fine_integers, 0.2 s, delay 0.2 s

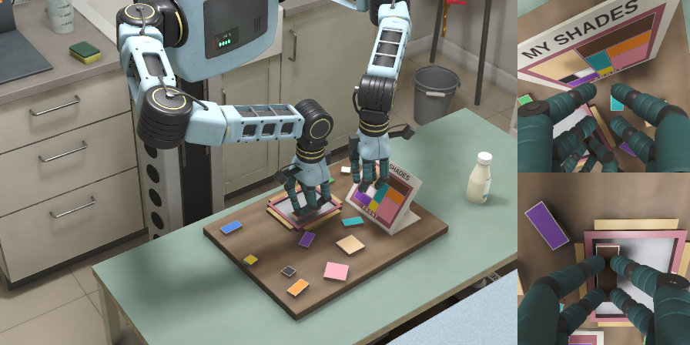R 438 -102 61, 0 0 -100, -99 13 0, 4, tips 19 -7 131, 19 14 131, -19 14 131, -19 -7 131. L 517 -2 117, 0 1 -100, 86 -52 0, 12, tips 19 14 131, 19 -14 131, -19 -14 131, -19 15 131. Base. Camera 1294 -1113 1154, -56 56 -61, 71 71 0
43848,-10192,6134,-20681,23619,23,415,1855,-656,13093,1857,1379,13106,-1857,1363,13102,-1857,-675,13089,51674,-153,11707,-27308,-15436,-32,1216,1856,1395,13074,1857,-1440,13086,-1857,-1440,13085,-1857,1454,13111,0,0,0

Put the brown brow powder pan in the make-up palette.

44150,-10302,5095,-20675,23624,20,0,1858,176,12701,1857,-116,12514,-1857,-56,12525,-1857,602,12445,51675,-168,11701,-27303,-15434,-35,1260,1856,1416,13081,1857,-1466,13054,-1857,-1466,13054,-1857,1462,13099,-1,0,0
